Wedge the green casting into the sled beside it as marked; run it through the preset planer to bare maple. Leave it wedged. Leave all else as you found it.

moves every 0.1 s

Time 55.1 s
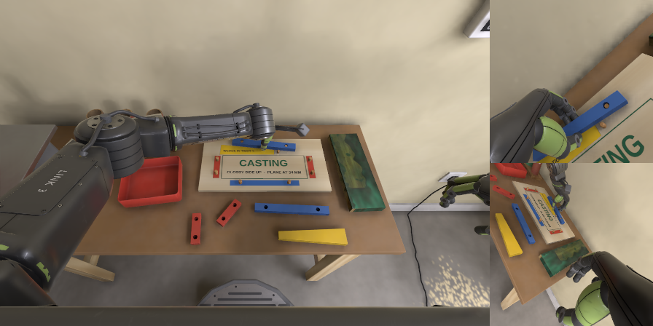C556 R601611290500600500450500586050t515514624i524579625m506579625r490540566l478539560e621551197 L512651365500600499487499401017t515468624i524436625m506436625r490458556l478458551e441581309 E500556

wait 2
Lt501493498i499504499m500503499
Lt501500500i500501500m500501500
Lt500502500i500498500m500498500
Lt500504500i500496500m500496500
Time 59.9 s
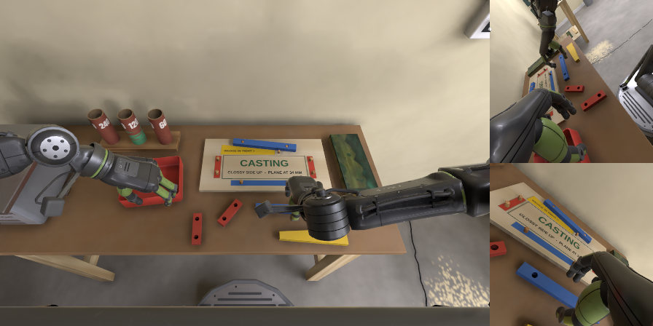C556 R528646311500600500504500600049t515515624i524579625m506578625r490540566l478539560e602580290 L444630307501600500400500493050t515486624i524421625m506421625r490460566l479461560e368555261 E500556

R506513502i500495500m500495500
R504513501t500501500i500499500m500499500
R501513499t500508499i500496500m500496499r500500499l501500499 L501499499
R501512499t500502500i500498500m500498500r500500501l501500500
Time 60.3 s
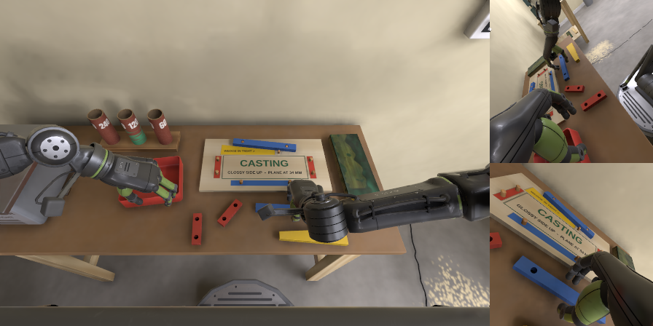C556 R530652311500600500505500600038t515520624i524574625m506573625r490540566l479539560e602582289 L444630307500600499400500493050t515486624i524421625m506421625r490460566l479461560e368555261 E500556

R500507499t500508499i500496500m500495499r500500499l500500499
Rt500498500i500499500m500500501r500500501l500500501
Rm500501500
Rt501497501i500501500
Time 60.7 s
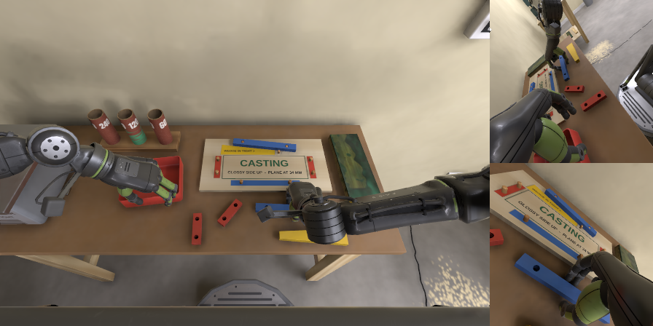C556 R530654312500600500505500600032t515524624i524571625m506571625r490540566l479539560e602583289 L444630307501600500400500493050t515486624i524421625m506421625r490460566l479461560e368555261 E500556

Rt500502501i500496500m500495500
Rm500496500
Rt501504500i500495500m500495500
Rt501505500i500495500m500495500
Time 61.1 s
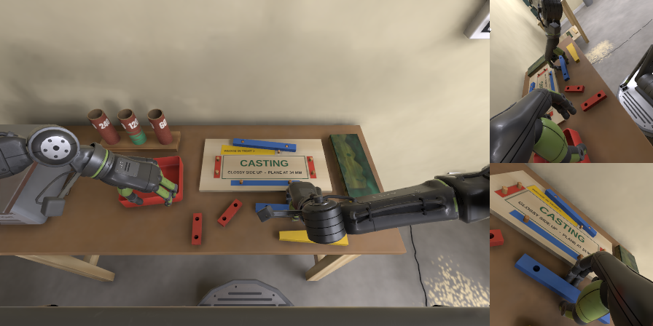C556 R530654311500600500505500600028t514524625i524567625m506567625r490540566l479539560e602583289 L444630307501600500400500493050t515486624i524421625m506421625r490460566l479461560e368556261 E500556

Rt501506500i500496500
Ri500495500m500495500
Rt501507500i500495500m500495500
Rt501507499i500495500m500495500
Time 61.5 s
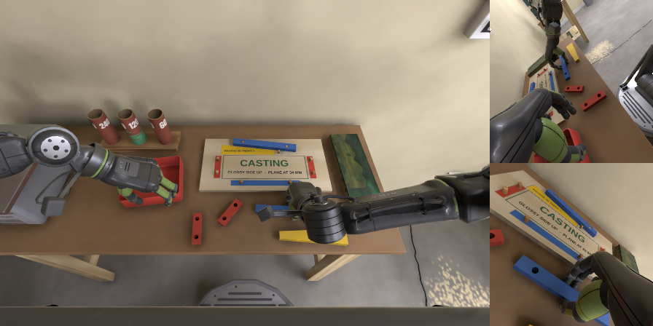C556 R529654311500600500505500600020t514526625i524562626m506562625r490540566l479539560e602583289 L444630307501600500400500493050t515486624i524421625m506421625r490460566l479461560e368556262 E500556

Rt501504499i500499500m500499500
Rt501510497i499497499m500498498r500500499l500500499
Rt502517495i499495498m500495497r500500497l500500497
Rt502521494i499492497m500493496l501500497
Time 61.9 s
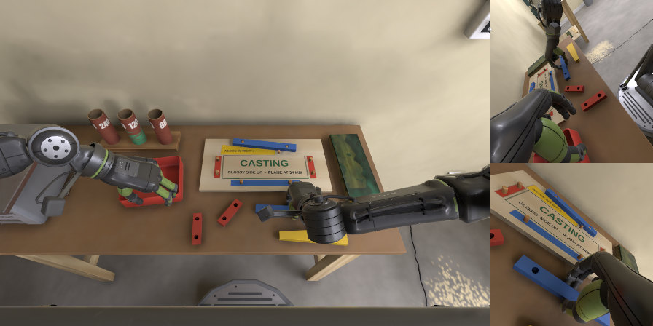C556 R530654311500600500505500600018t515528624i524561625m506561625r490540565l479539558e602583289 L444630307501600500400500493050t515486624i524421625m506421625r490460566l479461560e368556262 E500556

R501499500r500500497
R501489500m500492497r500500497l501501497
R501478500r500500497e503489503
R500472500t502518495i498491497r500500497e503486505
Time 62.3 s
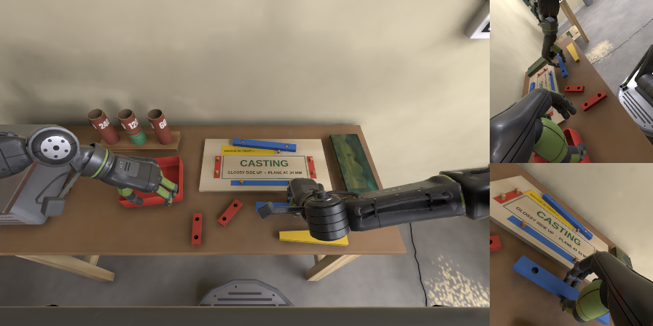C556 R530648311500600500505500600017t515529624i524561625m507561625r490540561l479540555e603581289 L444630307500600499400500493050t515486624i524421625m506421625r490460566l479461560e368555261 E500556

R498471501r500500497l500500498e501486506
R495474504e497488508
R491480509r500501497l500500498
R484488518500499500500
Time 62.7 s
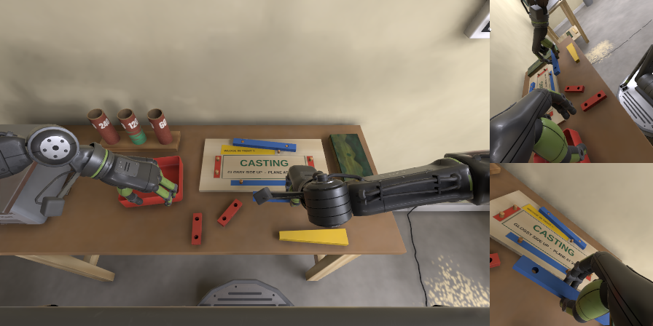C556 R527639315500600500505500600017t515529624i524561625m507561625r490540558l479540553e602575292 L444630307500600500400500493050t515486624i524421625m506421625r490460566l479461560e368555261 E500556

R478494526500498500500l500501498
R473497530500497500500
R472499531r499501499e474498518
R477504525500498501500e477501513
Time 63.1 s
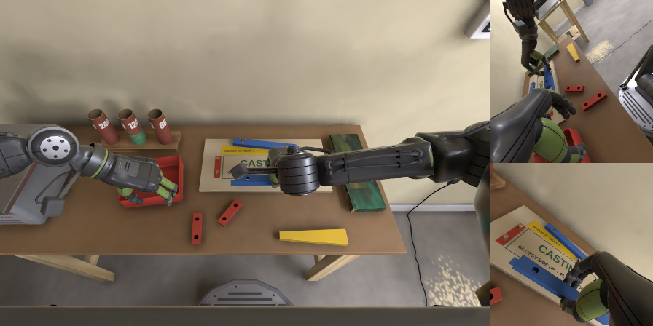C556 R515638328500600500501500600017t515529624i524561625m507561625r490541557l478541551e592575300 L444630307501600500400500493050t515486624i524421625m506421625r490460566l479461560e368556261 E500556

R484509517e484503508
R493515507r500502499l500501499
R499516501501500500500
R502511499
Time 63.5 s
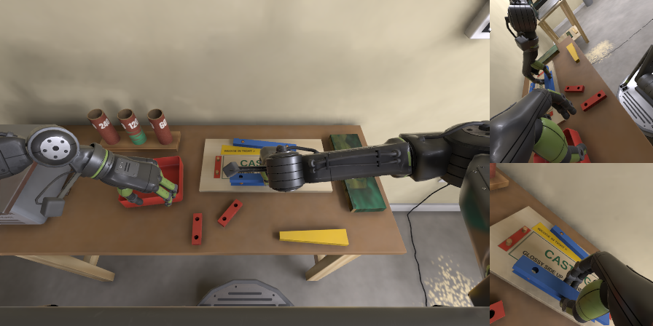C556 R512645331500600500500500600017t515529624i524561625m507561625r490543556l478542551e587578301 L444630307501600499400500493050t515486624i524421625m506421625r490460566l479461560e368555261 E500556

hold
hold
hold
R501502500501500500500
R501505501502500501500
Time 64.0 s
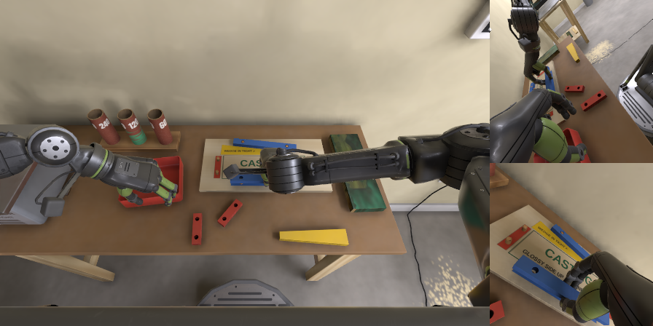C556 R512646331500600501500499600017t515529624i524561625m507561625r490543556l478542551e587579301 L444630307501600500400501493050t515486624i524421625m506421625r490460566l479461560e368555261 E500556

R501507501
R502508500
R501509499
R500508499
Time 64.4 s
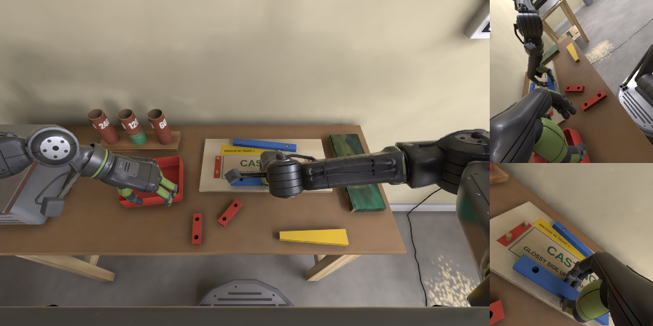C556 R512650332499600501500499600017t515529624i524561625m507561625r490543556l478542551e587581300 L444630307501600499400500493050t515486624i524421625m506421625r490460566l479461560e368555261 E500556

R500504499
hold
R501499499
hold
Rt502513496i499493498m499493497
Rt501505499i500498499m500498499
Rt500499500i500501500m500501500
Rt500497500i500503500m500503500
Rt500495500i500505500m500505500
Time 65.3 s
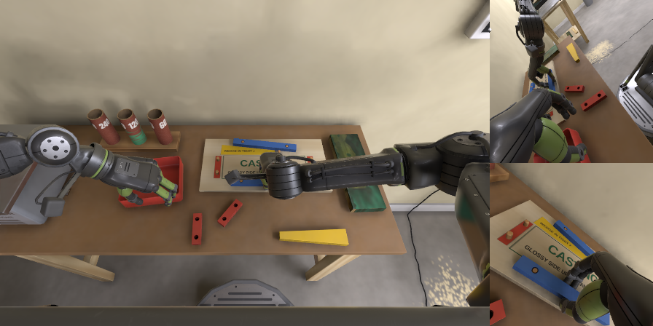C556 R512651332499600501500499600022t515527625i524563625m507563625r490543556l478542551e587582300 L444630307501600499400501493050t515486624i524421625m506421625r490460566l479461560e368555261 E500556

Rt500484500i500518500m500518500r500498504l500498503
Rt500487500i500516500m500516500r500499503l500499503
Rt500492500i500511500m500511500r500498507l501498506
Rr500500504l501499503
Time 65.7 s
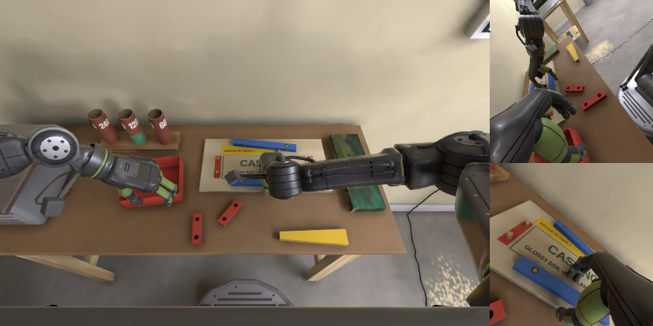C556 R512651332499600501500499600050t515514625i524579626m507579625r490541561l478540555e587582300 L444630307501600500400501493050t515486624i524421625m506421625r490460566l479461560e368555261 E500556

Rr500499503l501498504
Rr500500502l501499503
Rr500500502
R501498499r500500502l500500502
R501490499r500500502
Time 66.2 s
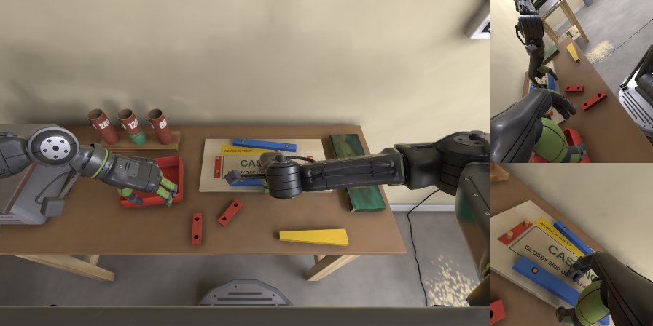C556 R512651332499600501500499600050t515514625i524579626m507579625r490541564l479539559e587582300 L444630307501600500400501493050t515486624i524421625m506421625r490460566l479461560e368555261 E500556

R501480499e502488504
R503476499r500499501
R506477497500499500500
R514480495500496500500
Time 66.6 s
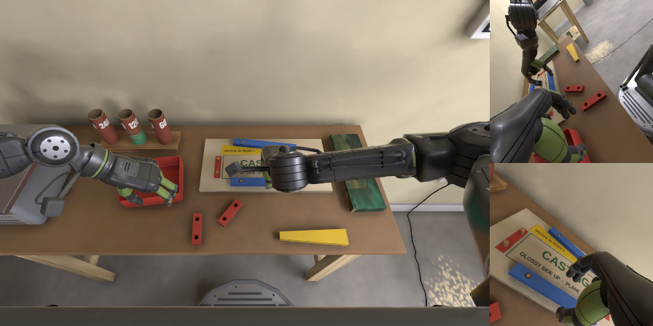C556 R513642331499600502500498600050t515514625i524579626m507579625r490540566l479539559e589577301 L444630307501600499400501493050t515486624i524421625m506421625r490460566l479461560e368555261 E500556

R522484492500491500500 L504500498
R533488489500486500500 L519506493
R542492485500483499500e549478467 L535512487
R547494484500482499500e550475459 L543515485
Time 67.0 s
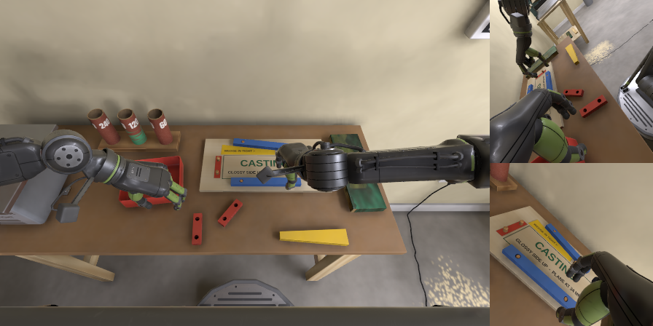C556 R526637327500600501481499598050t515514625i524579626m507579625r490540566l479539559e606569291 L451633305500600499400500493050t515486624i524421625m506421625r490460566l479461560e370557266 E500556

R548494484500481500500 L542516485501501501500
R549494483499481500500 L534518487e517508530
R548494482499481499500 L525520490e516510524
R546494483500482499500 L513522494e511511515
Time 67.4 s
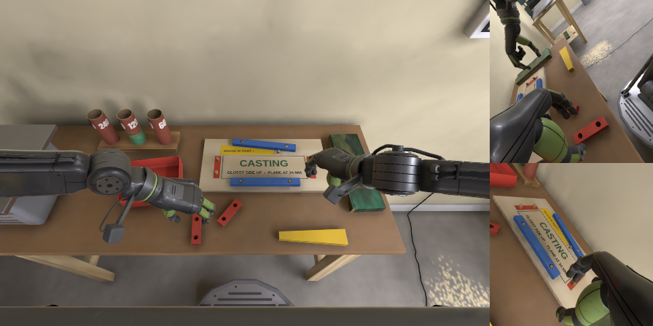C556 R546635320500600501455499589050t515514625i524579626m507579625r490540566l479539559e623559268 L465641300499600500400499494050t515486624i524421625m506421625r490460566l479461560e377560279 E500556

R544494485500482500500 L504523497
R541494486499483500500 L500515499
R538494487500485499500 L500505499
R537495487500485499500
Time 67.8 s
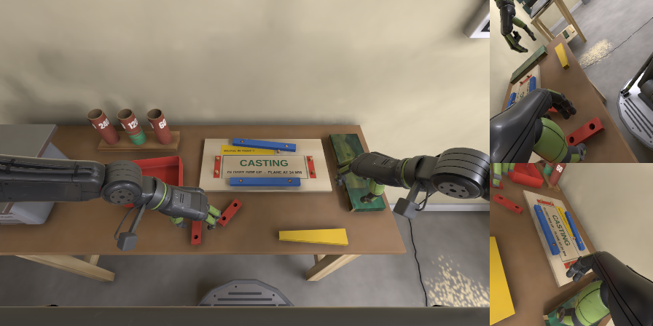C556 R565632314500600500435499576050t515514625i524579626m507579625r490540566l479539559e630555247 L467648299499600500400499494050t515486624i524421625m506421625r490460566l479461560e379564282 E500556

R539495487499484499500
R538494487499484499500
R525496490500489500500
hold
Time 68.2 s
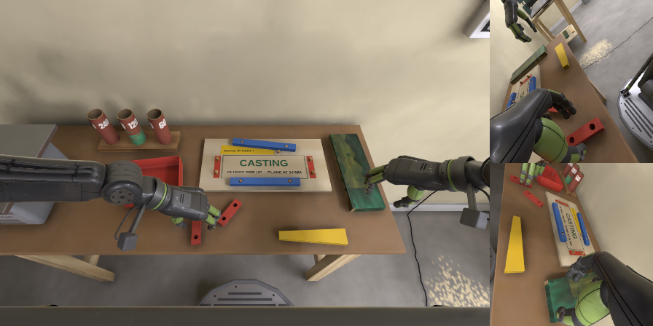C556 R579630310500600500421500561050t515514625i524579626m507579625r490540566l479539559e631555235 L467648299499600500400499494050t515486624i524421625m506421625r490460566l479461560e379564282 E500556

R500499498
hold
L498500499t500496500i500503500m500503500
R499499499500499500500 L497504499500499500500t500495500i500505500m500505500
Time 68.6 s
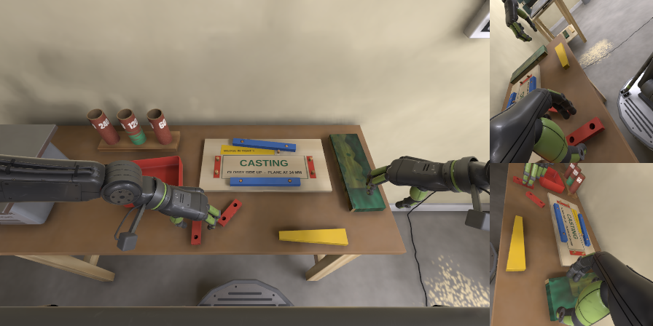C556 R580630309500600500420500561050t515514625i524579626m507579625r490540566l479539559e631555234 L467648299499600500400499494049t515485624i524421625m506421625r490460566l479461560e379564281 E500556

L495510499500498499500
L495514499t500496500i500505500m500504500
L497515499t500497500m500503500
L499510499i500501500m500501500
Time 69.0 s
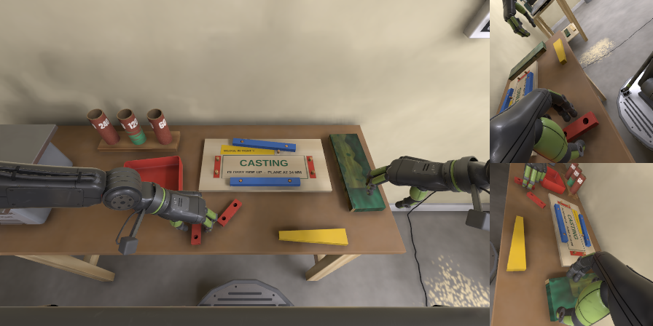C556 R580630309500600500420500560050t515514625i524579626m507579625r490540566l479539559e631555234 L465654299500600500400500492038t516480624i524427625m506427625r490460566l479461560e379567281 E500556

Lt499500500i500501500m500501500
Lt500497500i500502500m500501500
Lt500490499i500505499m500505499r500499498l500500498
Lt501483497i499508499m500508498r500500497l501500497
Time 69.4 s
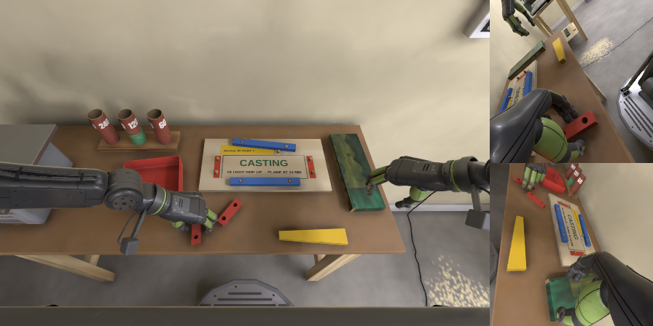C556 R580630309500600500420500560050t515514625i524579626m507579625r490540566l479539559e631555235 L465654299500600500400500492033t515478624i523431625m506430624r490460565l478461559e379567281 E500556

Li499508499
Lt501487497i499506499m500506499r500500497l501499497
Li500506499m500505499r500500497
Lt500493498m500505499l500500498
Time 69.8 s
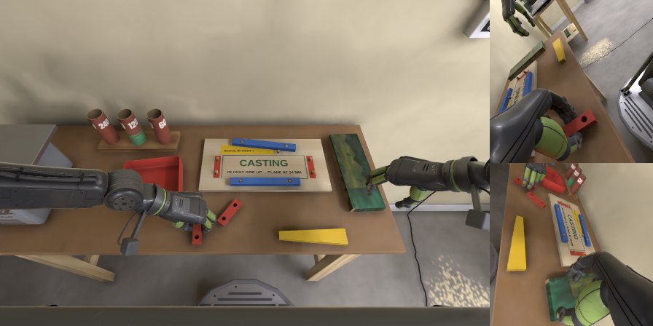C556 R580630309500600500420500560050t515514625i524579626m507579625r490540566l479539559e631555234 L465654299501600500400501492018t516468622i523435624m506435624r490460561l479460555e379567281 E500556

L498491499t500492498i500506499m500505499r500500497l500500498
L498479499t500491498l500500498
L500470501i499506499m500506499r500499497l500499498
L501468503t501489498i499506499l500499498
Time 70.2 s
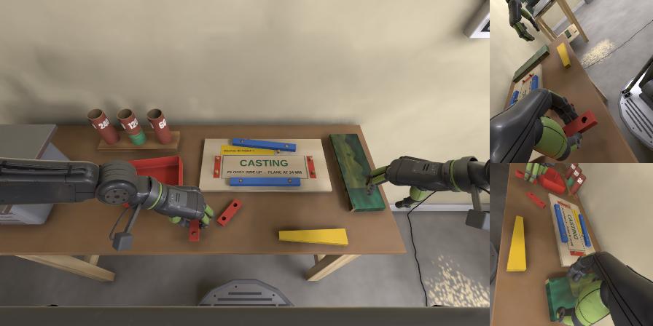C556 R580630309500600500420500560050t515514625i524579626m507579625r490540566l479539559e631555234 L465645300500600500400500492018t516469623i523436625m506436624r490460558l479460553e377563279 E500556

L502473511t501489497m499506498
L504481520499501500500t501488497i499507499m499507498r500499499
L507490532499502500500t501487496i499508498l500499499
L510495543500503500500e520498525
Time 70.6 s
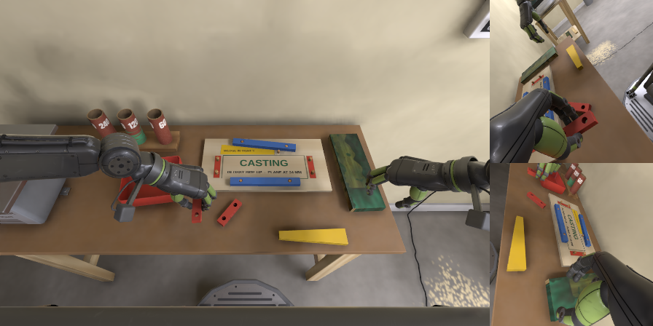C556 R580630309500600500420500560050t515514625i524579626m507579625r490540566l479539559e631555234 L468638310500600499400500494017t516469623i523437625m506437625r490459557l478459551e379560283 E500556

L511498551r499499499e524502527
L511499554500502500500e526506526
L511499553500503500500e528509525
L511499552501503500500e530510524
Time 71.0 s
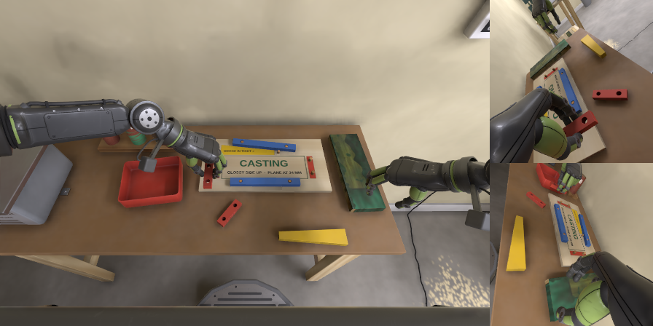C556 R580631309500600500420500560050t515514625i524579626m507579625r490540566l479539559e631555234 L473638333500600499400500498017t516469623i523437625m506437625r490458556l478458551e391562294 E500556

L509503543501502500500e527511519
L507507534
L503514520
L500518508501500500500
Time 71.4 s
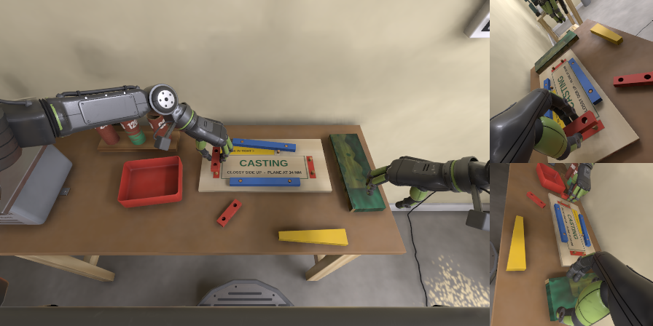C556 R579630309500600500420500560050t515514625i524579626m507579625r490540566l479539559e631555234 L476643346500600499400500500017t516469623i523437625m506437625r490458556l478458551e400567301 E500556

L499513500
L499505499
hold
hold
hold
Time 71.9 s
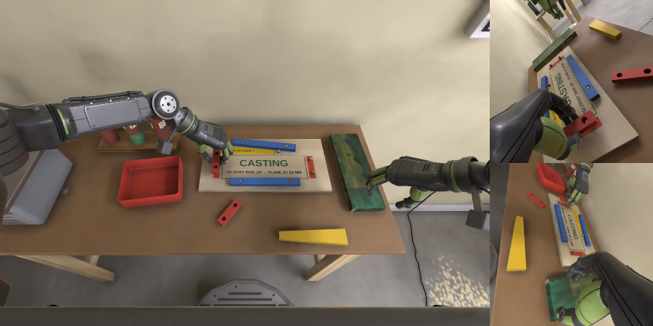C556 R579630309499600500420500560050t515514625i524579626m507579625r490540566l479539559e631555234 L476646346500600500400500500017t516469623i523437625m506437625r490458556l478458551e402569301 E500556

hold
L499500499501501500500
L499503499
L499506499501501499500
L499508499
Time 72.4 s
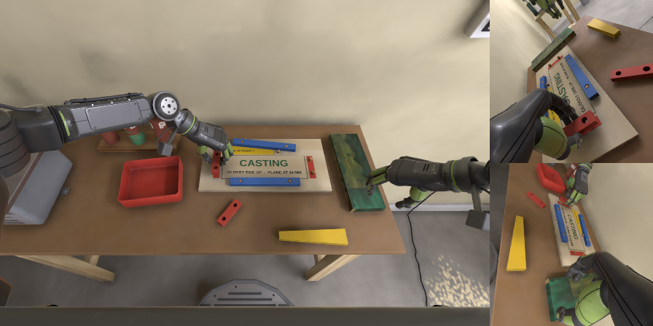C556 R579630309500600500420500560050t515514625i524579626m507579625r490540566l479539559e631555234 L476647346500600501400500501017t516469623i523437625m506437625r490458556l478458551e402571301 E500556

L499509499
L499508499
L499505499
hold
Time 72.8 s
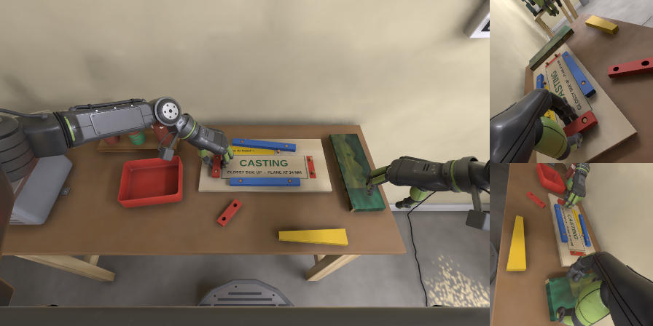C556 R579630309500600500420500560050t515514625i524579626m507579625r490540566l479539559e631555234 L476651346501600501400501501017t516469623i523437625m506437625r490458556l478458551e403573300 E500556

hold
hold
Lt500494499i500504499m500504499
Lt501500500i500501500m500501500
Lt500502500i500498500m500498500
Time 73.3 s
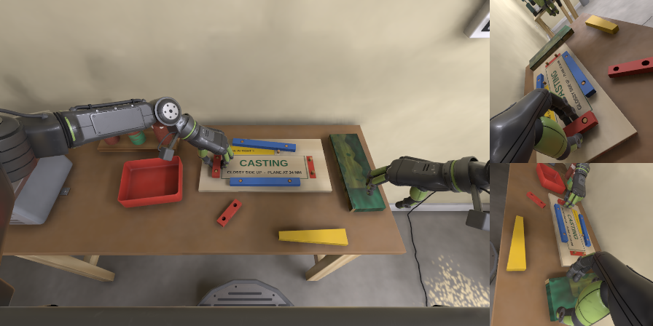C556 R579630309500600500420500560050t515514625i524579626m507579625r490540566l479539559e631555234 L476651346501600501400501501018t516470624i523437625m506437625r490458556l478458551e403573300 E500556

Lt500504500i500495500m500495500
Lt499510500i500488500m500488500r500501502l500501501
Lt499517500i500483500m500484500r501503503l500500503
Lt500513500i500487500r500501506l500501504
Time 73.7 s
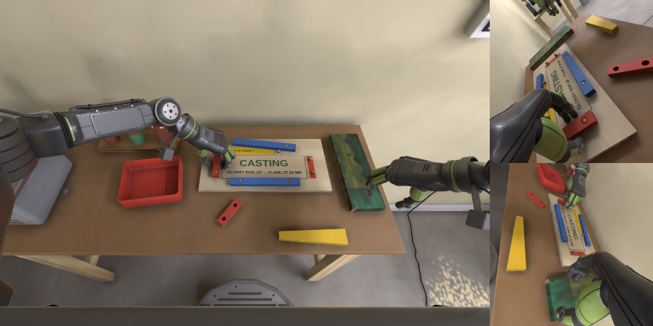C556 R579630309500600500420500560050t515514625i524579626m507579625r490540566l479539559e631555234 L476651346501600501400501501039t515480624i523426626m506425625r490459558l478459552e403573300 E500556

Lt500508500i500491499r500501504l501503504
Li500498500r500500503l501502505
Lr500500502
Lr500500502
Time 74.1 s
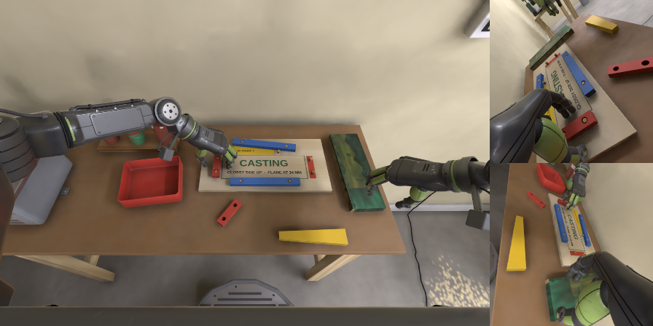C556 R579630309500600500420500560050t515514625i524579626m507579625r490540566l479539559e631555234 L476651346501600501400501501054t515488624i523418625m506419625r490460562l479461558e403573300 E500556

Lr500500502l500500502
R486500499 L499493499r500500502
R464501499 L499483499r500500502e497487502
R447502499 L499476499
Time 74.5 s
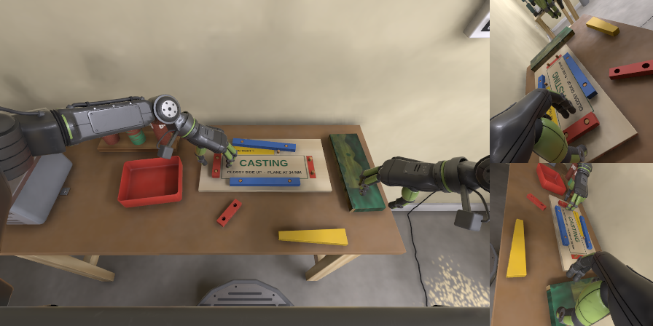C556 R573631309500600500420500560050t515514625i524579626m507579625r490540566l479539559e631555238 L475648346501600501400501501054t515488624i523418625m506419625r490460565l478461560e402571301 E500556

R442503499 L499475499
R442503498e491499550 L499474498
R443503498e486500554 L497473497
R443503499e482505555 L493475494
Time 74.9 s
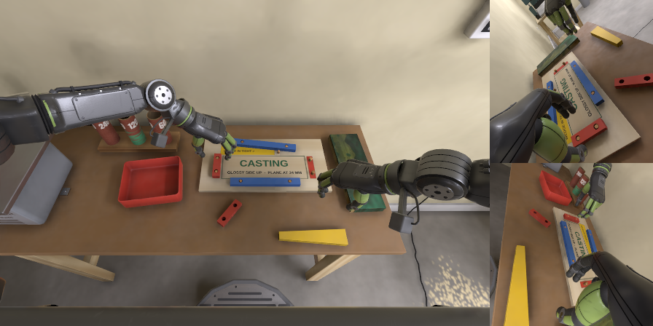C556 R549633309500600500420500560050t515514625i524579626m507579625r490540566l479539559e627555258 L475637346501600501400501501054t515488624i523418625m506419625r490460566l478461560e399564300 E500556

R443503498 L489480490
R443502499 L482485485500501500500
R443503499 L474492478500503500500
R443503499 L466496472500504500500
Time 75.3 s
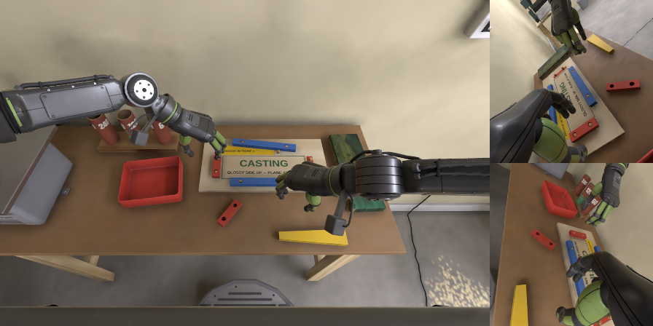C556 R524635308500600500420501560050t515514625i524579626m507579625r490540566l479539559e615562281 L468631340501600501400501503054t515488624i523418625m506419625r490460566l478461560e391560294 E500556

R444503498e456521544 L461498468499505500500
R444503498e451518541 L459499465499505500500
R444504498e448518536 L458499464499504500500
R448505499e450518528 L458499465499504501500
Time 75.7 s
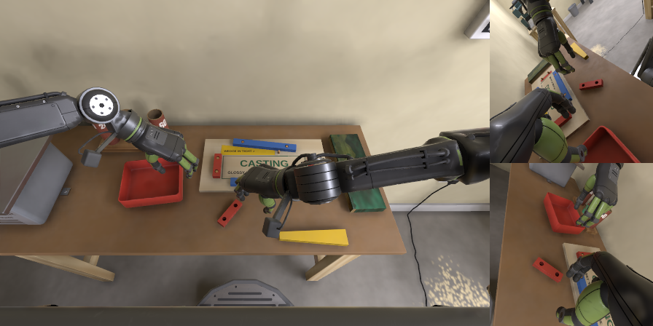C556 R501637308501600500420501560050t515514625i524579626m507579625r490540566l479539559e595571299 L451630325501600501400501510054t515488624i523418625m506419625r490460566l478461560e377560279 E500556

R454509498e455518520 L459499465499505501500
R468514499e467516511 L460499465500505500500
R485522499 L460499464500504500500
R497521499 L469498472499503501500
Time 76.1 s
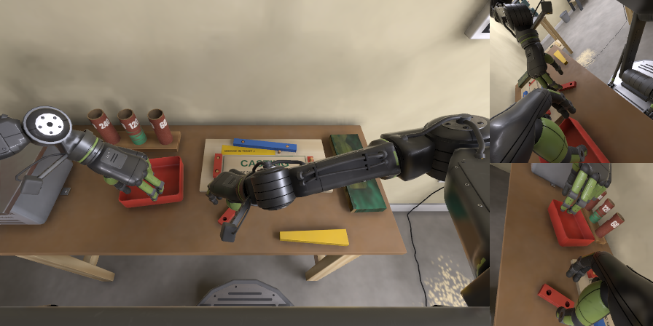C556 R486644308501600500420501560050t515514625i524579626m507579625r490540566l479539559e581578304 L433630310501600501401501516054t515488624i523418625m506419625r490460566l478461560e368558260 E500556

R501510499 L486498487
hold
hold
L501499500500500500500
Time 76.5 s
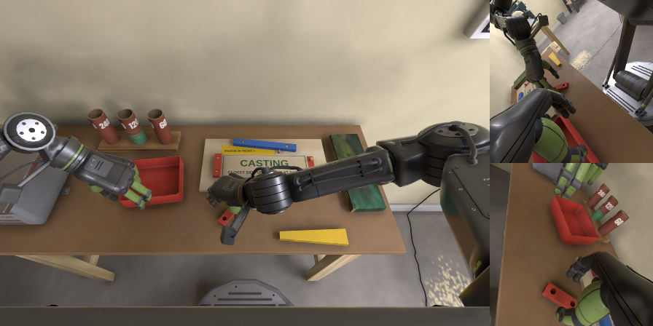C556 R486646308500600500420500560050t515514625i524579626m507579625r490540566l479539559e580580304 L429630307500600500402500518054t515488624i523418625m506419625r490460566l478461560e367557257 E500556

R501499499
hold
hold
L502499499
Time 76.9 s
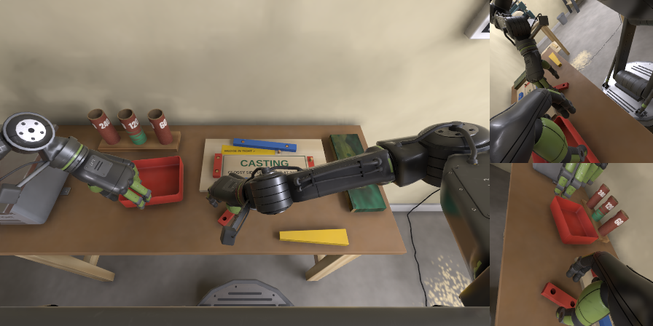C556 R486646308501600500420500560050t515514625i524579626m507579625r490540566l479539559e580580304 L429630307500600500402500518054t515488624i523418625m506419625r490460566l478461560e367557257 E500556

L503499499
L503499499
hold
hold
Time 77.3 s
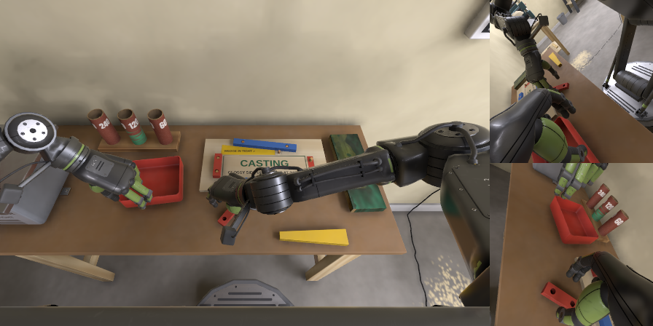C556 R486646308501600500420500560050t515514625i524579626m507579625r490540566l479539559e580580304 L430630307500600500402500518054t515488624i523418625m506419625r490460566l478461560e367557257 E500556

R503504501t500504500i500496500m500496500
R505510502500501501500t500505500i500495500m500495500
R505513502t500505500i500494500m500495500
R504512500t500505500i500495500m500496500
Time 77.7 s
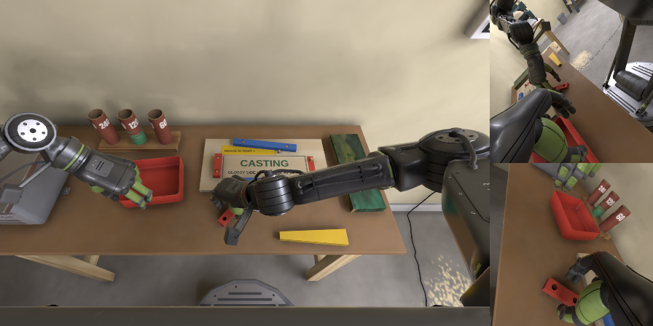C556 R487651309500600500421500561040t515519625i524574626m507574625r490540566l479539559e581582302 L429630307500600500402500518054t515488624i523418625m506419625r490460566l478461560e367557257 E500556

R502512500t500504499
R501511499t500502500
R500506498
R501502499
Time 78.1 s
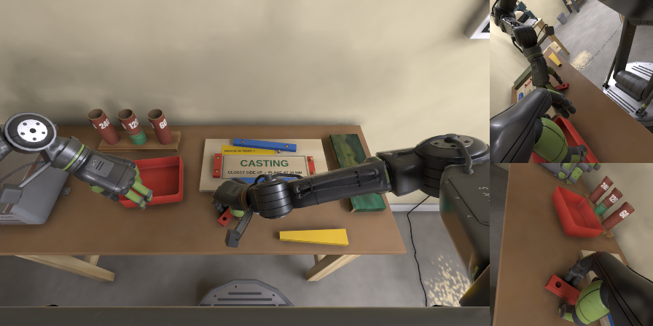C556 R487654309500600500421500561036t514521624i524572626m507572625r490540566l479539559e581585301 L429630307500600500402500518054t515488624i523418625m506419625r490460566l478461560e367557257 E500556

hold
hold
Rt501505500i500494500m500495500
hold
Ri500494500m500495500
